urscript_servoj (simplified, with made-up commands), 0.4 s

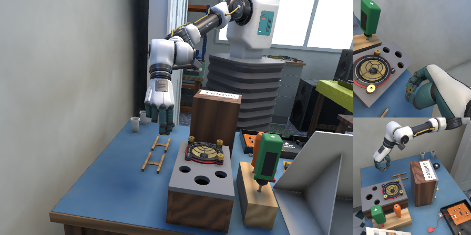R joints 13 62 66 58 -55 2, 427 -692 178, -1 1 -100, 93 -38 -2, 9, tips 16 34 124, 24 58 125, 6 56 125, -10 43 56, -22 42 51. Torso joints 440. Base. Camera 986 -962 456, -82 45 -36, 46 89 7
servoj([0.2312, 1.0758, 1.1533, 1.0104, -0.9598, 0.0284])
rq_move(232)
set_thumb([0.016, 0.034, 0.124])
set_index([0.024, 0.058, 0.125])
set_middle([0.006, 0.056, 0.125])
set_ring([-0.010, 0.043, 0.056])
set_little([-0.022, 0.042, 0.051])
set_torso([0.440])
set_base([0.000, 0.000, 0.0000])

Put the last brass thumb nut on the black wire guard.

servoj([0.2281, 1.0783, 1.1549, 1.0129, -0.9589, 0.0300])
rq_move(255)
set_thumb([0.017, 0.046, 0.120])
set_index([0.022, 0.051, 0.123])
set_middle([0.006, 0.051, 0.122])
set_ring([-0.011, 0.042, 0.056])
set_little([-0.021, 0.041, 0.051])
set_base([0.000, -0.001, 0.0073])
